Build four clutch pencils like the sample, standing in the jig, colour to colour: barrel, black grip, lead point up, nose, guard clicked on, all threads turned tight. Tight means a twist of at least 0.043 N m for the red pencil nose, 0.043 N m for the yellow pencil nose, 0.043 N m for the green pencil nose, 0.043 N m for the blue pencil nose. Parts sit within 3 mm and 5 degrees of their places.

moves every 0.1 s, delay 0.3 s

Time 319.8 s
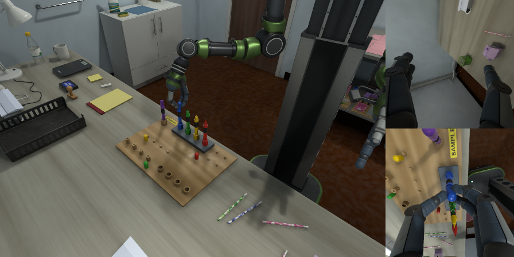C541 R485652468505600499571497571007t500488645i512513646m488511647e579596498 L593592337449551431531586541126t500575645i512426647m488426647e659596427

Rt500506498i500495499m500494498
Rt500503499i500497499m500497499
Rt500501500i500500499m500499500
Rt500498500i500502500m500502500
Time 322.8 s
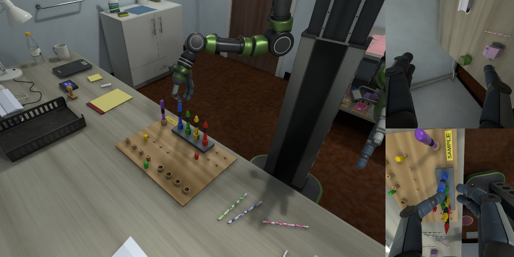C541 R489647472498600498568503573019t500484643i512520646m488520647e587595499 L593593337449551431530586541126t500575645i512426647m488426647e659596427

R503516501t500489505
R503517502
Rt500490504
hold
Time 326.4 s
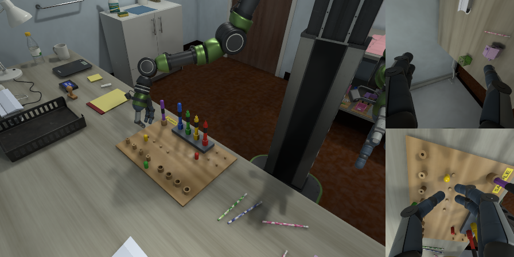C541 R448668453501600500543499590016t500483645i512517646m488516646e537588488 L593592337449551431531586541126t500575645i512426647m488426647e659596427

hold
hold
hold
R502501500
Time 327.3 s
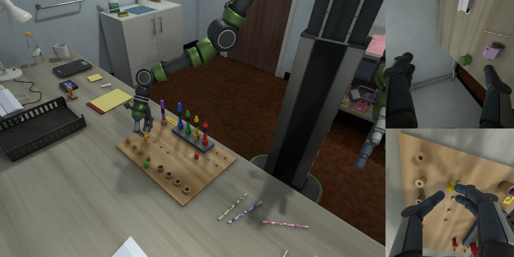C541 R446678452500600500542500591018t500482645i512517647m488517646e529584486 L593592337449551431531586541126t500575645i512426647m488426647e659596427

R501506501
hold
hold
R501499500
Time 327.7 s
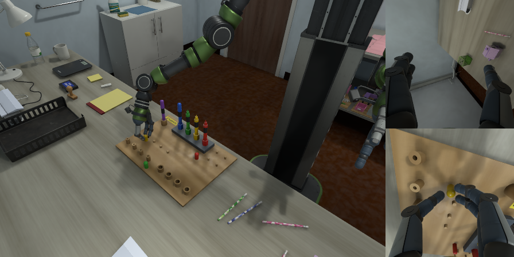C541 R446683452500600500542500591018t500482646i512517647m488517646e524581485 L592592337449551431531586541126t500575645i512426647m488426647e659596427

Rt500505500i500495500m500495500
hold
Rt500505500i500494500
Rt500505500i500494500m500495500
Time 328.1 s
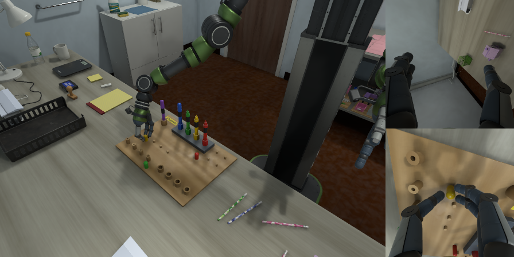C541 R446684452500600499542500591018t500482646i512517647m488517646e523580485 L593592337449551431531586541126t500575645i512426647m488426647e659596427

Rt500500499i500499500m500495500
Rt500502499i500497499m500499500
Rt500506497i500495497m500498498
hold
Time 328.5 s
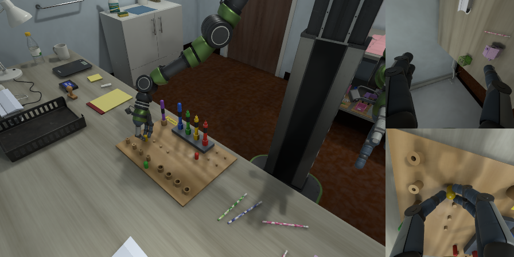C541 R446684452500600500542500591009t500486646i512512648m488513647e523580485 L593592337449551431531586541126t500575645i512426647m488426647e659596427

R501498500t500506498i500496498
R501496500m500497499
R501493500
R502489501m500496499
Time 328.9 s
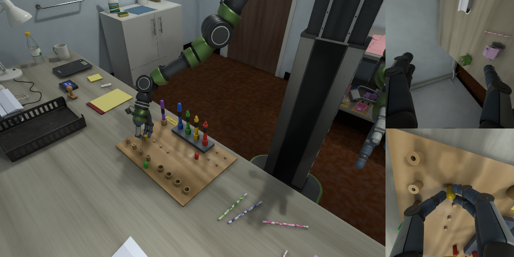C541 R446684452500600500542500591008t500487645i512512647m488512646e523580485 L593592337449551431531586541126t500575645i512426647m488426647e659596427

R502487501
R502486501
R501488500
hold
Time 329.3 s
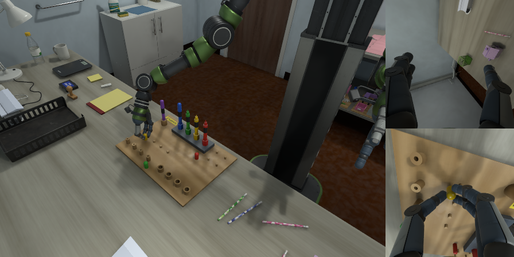C541 R446682452500600499542500591008t500487645i512512647m488512646e525581485 L593592337449551431531586541126t500575645i512426647m488426647e659596427

R501496500
hold
hold
hold
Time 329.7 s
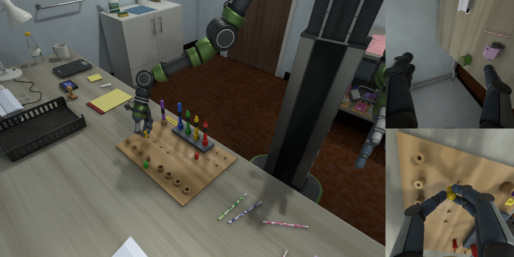C541 R446679452500600500542500591007t500487645i512512646m488512646e528583486 L593592337449551431531586541126t500575645i512426647m488426647e659596427

hold
hold
hold
R501498500
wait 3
R503489500
R507479500500499500500
R517465499500498500500
R528458499501497500500
R539455499501496500500
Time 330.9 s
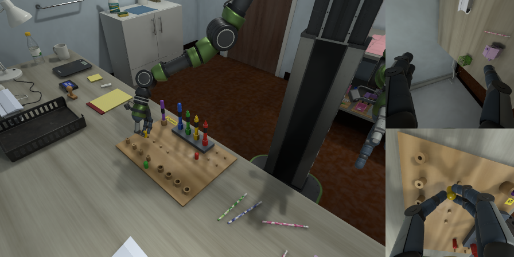C541 R446678452500600499542500591007t500487645i512512646m488512646e529584486 L593592337449551431531586541126t500575645i512426647m488426647e659596427

R546457498501495500500i500495498m500495498
R551461498501494499500t500506498
R554464497502493499500
R556468497502493499500i500495499m500495498
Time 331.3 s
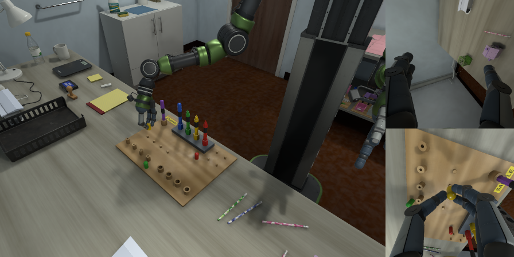C541 R453665451500600500539500592007t500487645i512512646m488512646e542590489 L593592337449551431531586541126t500575645i512426647m488426647e659596427

R558471497502493499500
R560475497502493499500
R561478498502493499500
R560483498502493499500
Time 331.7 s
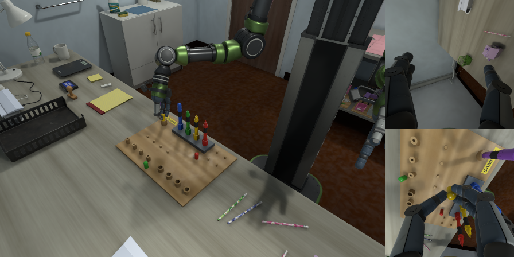C541 R471652451500600502532498595007t500488645i512512646m488512646e559594492 L593593337449551431531586541126t500575645i512426647m488426647e659596427

R556487498501493499500
R544495498501495500500
R530502499
R516505499500498500500t500504498
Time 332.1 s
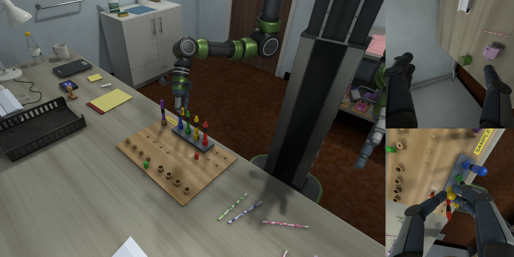C541 R491645450500600504524496597007t500488645i512511647m488512646e575596497 L593593337449551431531586541126t500575645i512426647m488426647e659596427

R507503500500499499500t500503499i500496499m500496499
hold
Rt500504499
hold
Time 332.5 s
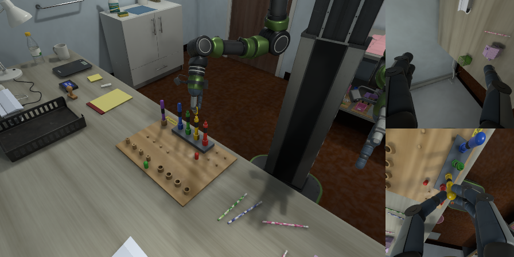C541 R503644449499600505519495598007t500488645i512511647m488512646e584595502 L593593337449551431531586541126t500575645i512426647m488426647e659596427

hold
hold
hold
R500500501
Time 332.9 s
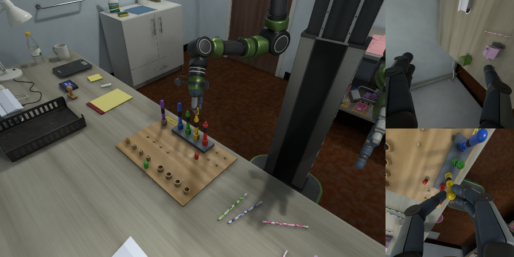C541 R504644449500600505519495598007t500487645i512511647m488512646e584595502 L593593337449551431531586541126t500575645i512426647m488426647e659596427

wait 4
R501501501500500502500
R502502500501500504500
R502503500
R501504500
R500505501
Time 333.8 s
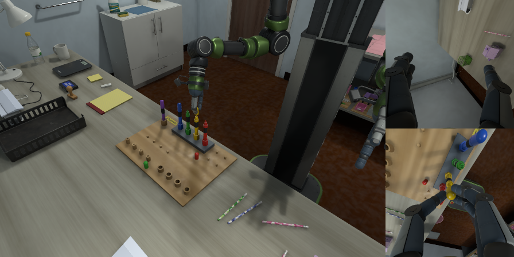C541 R503645449499600505519495598007t500487645i512511647m488512646e584595502 L593593337449551431531586541126t500575645i512426647m488426647e659596427

R500506501
R500506501
R501506501
R501506501
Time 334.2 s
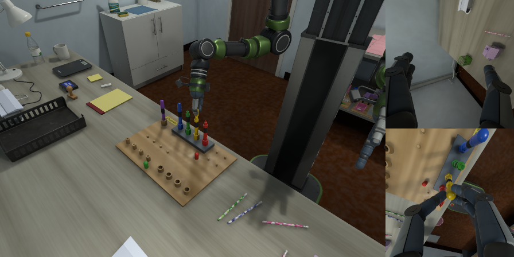C541 R504646449497600506519495598007t500487645i512511647m488512646e585595503 L593593337449551431531586541126t500575645i512426647m488426647e659596427

R501506501
R501505501
R501505501
R501506501
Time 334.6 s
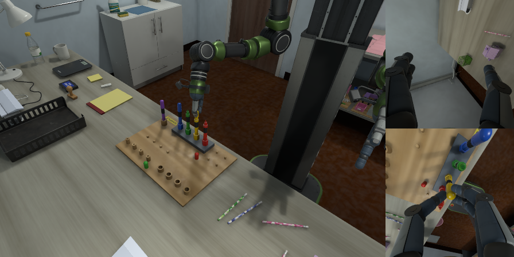C541 R504649449497600506519495598007t500487645i512511647m488512646e585595503 L593593337449551431531586541126t500575645i512426647m488426647e659596427

R501506500
hold
hold
hold
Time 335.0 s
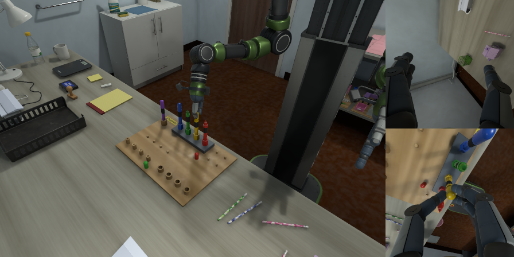C541 R504651449497600506519495598007t500487645i512511647m488512646e585595503 L593593337449551431531586541126t500575645i512426647m488426647e659596427

Rt500503499i500497499m500498499
R500500501500499500500t500501500i500499500m500499500
R500499501t500499500i500501500m500501500
R500497501500500500500t500498500i500502500m500502500
R501492501t500497500i500504500m500504500
R501486501t500496500i500505500m500505500
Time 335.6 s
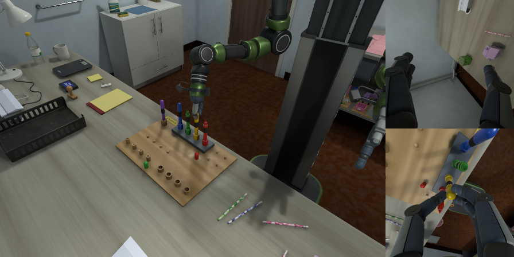C541 R504651449497600506519495598008t500487645i512511647m488512646e585595503 L593593337449551431531586541126t500575645i512426647m488426647e659596427

R501483501t500494500i500508500m500507500
R501484502m500505500
R501489507499497499500i500504499m500503500
R501494513497494498500
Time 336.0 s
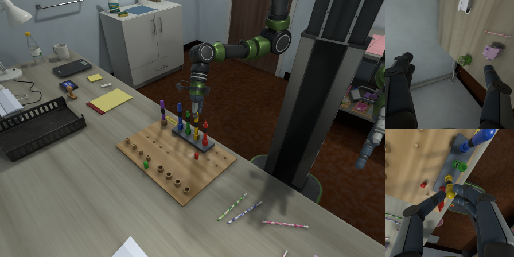C541 R504649449497600506519495598014t500484646i512515647m488515646e585595503 L593593337449551431531586541126t500575645i512426647m488426647e659596427

R501498517495492497500
R502500518495492497500
R502502513496494498500
R501503507
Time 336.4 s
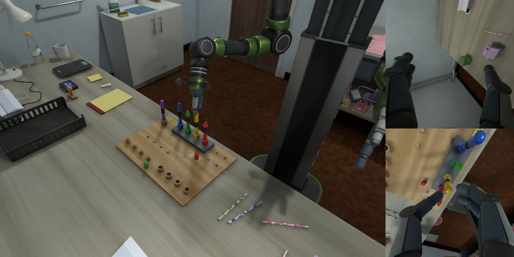C541 R504645451497600505516496599024t500479646i512520646m488520646e586595502 L593593337449551431531586541126t500575645i512426647m488426647e659596427

R501503503i500499500
R501503501
R501505500
R501507500
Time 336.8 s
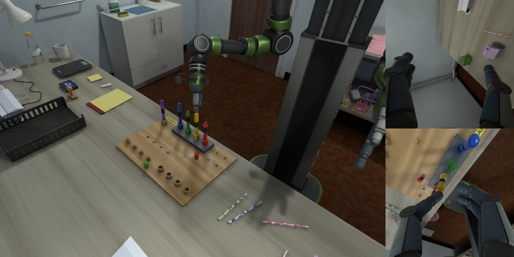C541 R504646456500600500508500600024t500479646i512521646m488520646e587595501 L593592337449551431531586541126t500575645i512426647m488426647e659596427

R501509501
R501512502
R501515502
R501517503t500496502
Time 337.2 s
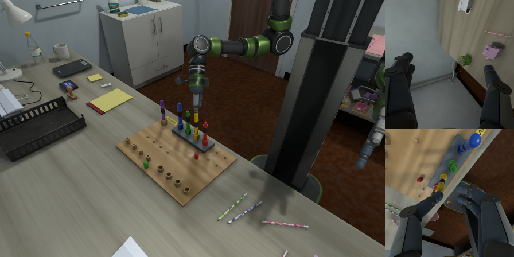C541 R504647455500600499508501600023t500480645i512520646m488520646e587595501 L593592337449551431531586541126t500575645i512426647m488426647e659596427

Rt500493503
Rt500491504
R502514503t500489505
Rt500488506
